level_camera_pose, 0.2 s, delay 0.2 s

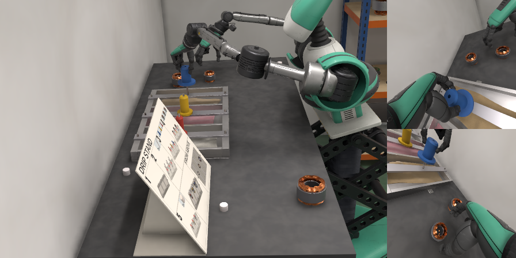R 21 742 2107, -2 100 1, -93 -1 -36, 77, tips 14 1 124, 24 93 125, 6 93 125, -10 40 66, -22 39 60. L -83 680 1841, 1 100 2, 70 1 -72, 35, tips 16 -22 124, 24 -72 125, 6 -72 125, -10 -43 56, -22 -42 51. Base. Camera 845, -3 46 89, 100 7 0
R505686777498600501407499464077t500500500i500500500m500500500r500500500l500500500 L479670710501600502570501428035t500500500i500500500m500500500r500500500l500500500 B500500500

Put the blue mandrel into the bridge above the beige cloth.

L479673710501600502570501428020t501484496i499509499m500507499
